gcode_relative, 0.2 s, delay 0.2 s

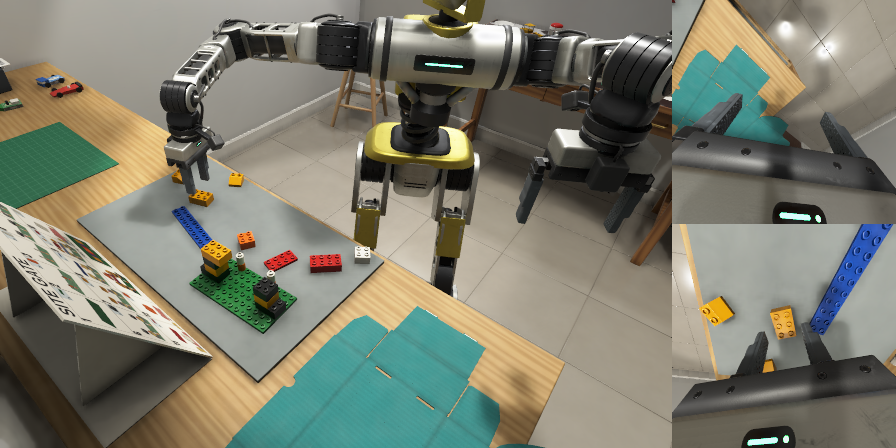R 223 -519 66, 0 0 -100, 98 -19 0, 47. L 499 157 286, 0 0 -100, 0 100 0, 110. Base. Camera 991 -116 661, -75 -7 -66, -13 99 3

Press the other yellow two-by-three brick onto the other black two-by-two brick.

T1 G91 G1 X-0.1 Y-0.1 Z-17.5
